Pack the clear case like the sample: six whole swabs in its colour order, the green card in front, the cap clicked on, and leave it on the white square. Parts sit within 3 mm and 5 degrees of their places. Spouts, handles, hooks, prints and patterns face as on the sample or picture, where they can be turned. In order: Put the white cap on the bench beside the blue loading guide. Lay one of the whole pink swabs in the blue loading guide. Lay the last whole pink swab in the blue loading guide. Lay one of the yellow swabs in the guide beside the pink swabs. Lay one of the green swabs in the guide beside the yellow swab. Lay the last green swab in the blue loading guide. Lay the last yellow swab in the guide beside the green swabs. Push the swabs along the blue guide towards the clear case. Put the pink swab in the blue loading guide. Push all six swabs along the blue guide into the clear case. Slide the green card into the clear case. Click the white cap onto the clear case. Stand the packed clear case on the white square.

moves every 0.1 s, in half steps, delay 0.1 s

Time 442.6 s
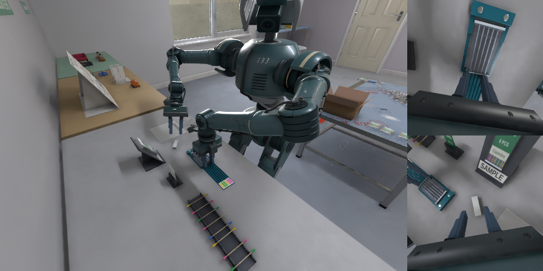C536 R461626430495585448400500510037e457560531 L499636389501600498584500555026e551559342

hold
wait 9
R497514493
R497528485
R494544478
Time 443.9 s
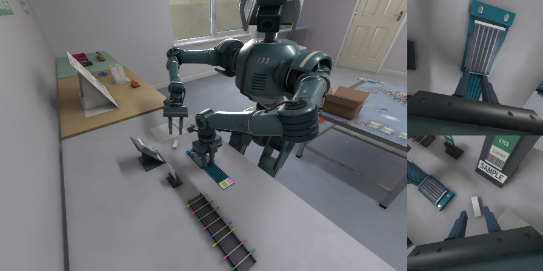C536 R461628429495585448400500510037e457560530 L498636389501600498584500555026e551559342

R493550474500500500500
R494538478
R496522487
R499510494500500500500
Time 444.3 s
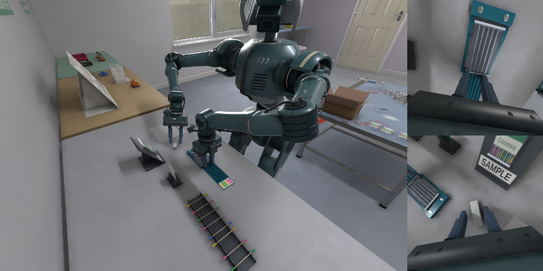C536 R460637424495585448400500510037e455565523 L498636389501600498584500555026e551559342

R498506500
hold
R498502502500500500497
R498500502500500500496
